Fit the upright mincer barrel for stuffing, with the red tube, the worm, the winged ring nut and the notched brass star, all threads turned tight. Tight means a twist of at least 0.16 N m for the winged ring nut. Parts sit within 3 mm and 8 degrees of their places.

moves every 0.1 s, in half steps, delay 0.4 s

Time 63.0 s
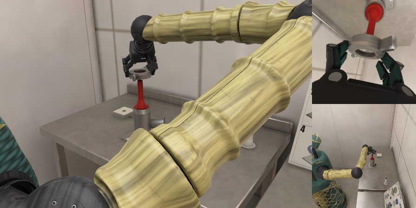C521 R480560503486570570402500480085e570512374

R498538498
R498556500e506524511
R498570500e508532513
R500580498e506532513
R500580498e506532513
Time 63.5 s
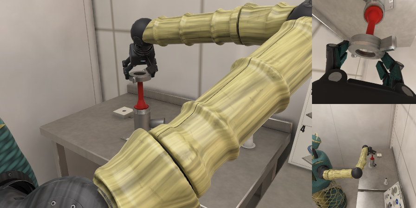C521 R479565502486570570402500481085e570513375

R498564498
R498548498
R500530498
R500516498
R498510498
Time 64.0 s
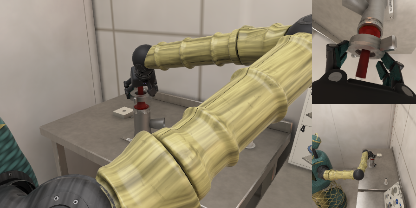C521 R479585503486570570402500480085e572521379

R498512498
R498512498
R500510500
R498506500
hold
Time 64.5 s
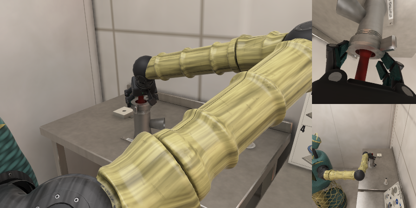C521 R479591503486570570402500480085e572523380

hold
R500506500498514500500
R500506500498528500500e485500522
R500506500500532500500
R500506500500530500500
R500504500498532500500
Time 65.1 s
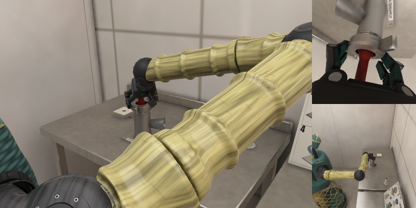C521 R479592502487570570402500482085e571523381

R500504500498532500500
R500504500500532500500
R500504500500530500527
R498502500500518500500
hold
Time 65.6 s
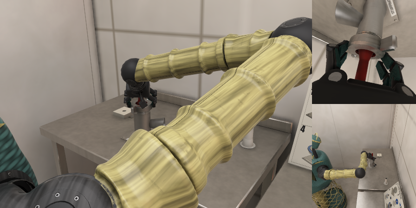C521 R480592503508570571401499512085e565521388

hold
hold
hold
hold
R493494481e503502495
